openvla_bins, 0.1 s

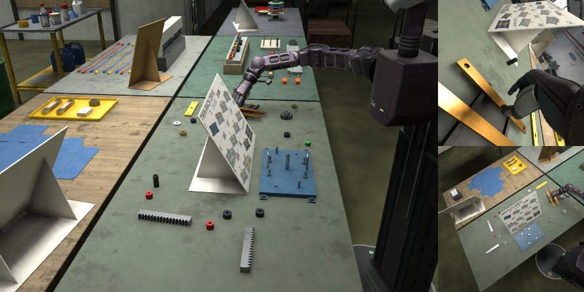R 91 -178 1826, -28 82 50, -47 34 -81, 14, tips 13 21 104, 13 57 105, 5 37 62, -8 33 55, -18 33 50. Base. Camera 739, -2 -89 -46

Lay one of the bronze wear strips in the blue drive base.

128 128 128 128 128 128 63 128 128 128 128 128 128 128 128 128 128 128 128 128 128 128 128 128 128
